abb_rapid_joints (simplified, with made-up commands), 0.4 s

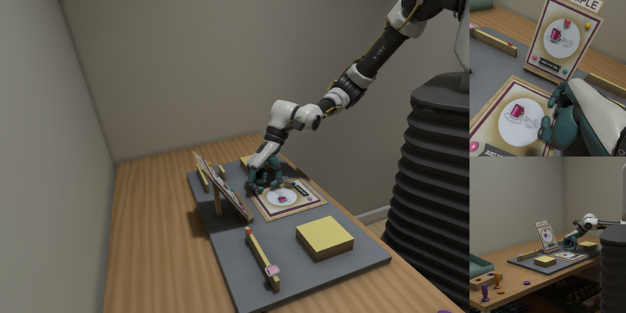R joints -9 36 107 29 -56 41, 432 -374 30, 9 30 -95, 92 -38 -4, 9, tips 17 30 106, 17 65 109, 7 43 74, -10 40 66, -22 39 60. Torso joints 387. Base. Camera 917 70 484, -57 -68 -46, -73 68 -9
MoveAbsJ [-8.5,36.2,106.9,28.9,-55.9,40.8], v10, fine, tool0;
g_MoveTo 9.4;
Set_thumb [17.4,29.8,106.5];
Set_index [17.4,65.4,108.8];
Set_middle [6.7,43.1,73.6];
Set_ring [-9.9,40.4,65.7];
Set_little [-21.6,39.2,59.6];
Set_torso [386.9];
Set_base [0.0,0.0,0.0];

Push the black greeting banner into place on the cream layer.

MoveAbsJ [-17.9,26.7,119.2,9.7,-57.9,43.9], v200, fine, tool0;
g_MoveTo 9.6;
Set_thumb [17.4,29.4,106.5];
Set_index [17.3,64.6,107.9];
Set_middle [6.6,43.2,73.5];
Set_ring [-9.9,40.4,65.8];
Set_little [-21.1,39.1,58.9];
Set_base [0.2,-0.1,0.0];
